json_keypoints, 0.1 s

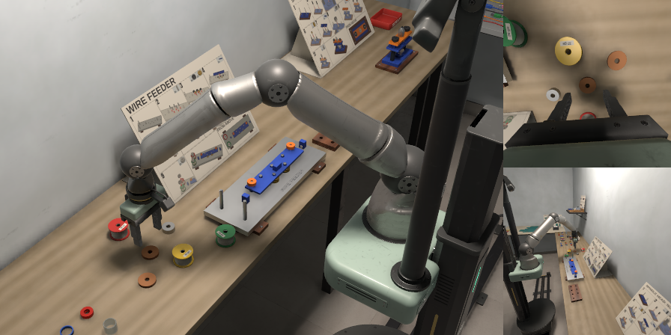R 524 374 75, 0 0 -100, -1 100 0, 60. Base. Camera -342 1155 1201, 45 -63 -63, -82 -58 0
{"arm": {"points": [524.3, 374.2, 194.5, 524.7, 333.9, 74.6, 523.8, 413.9, 74.4]}, "base": [0.0, 0.0, 0.000]}

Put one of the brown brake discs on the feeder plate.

{"arm": {"points": [524.1, 373.8, 173.5, 524.6, 333.9, 53.5, 523.8, 413.8, 53.5]}}
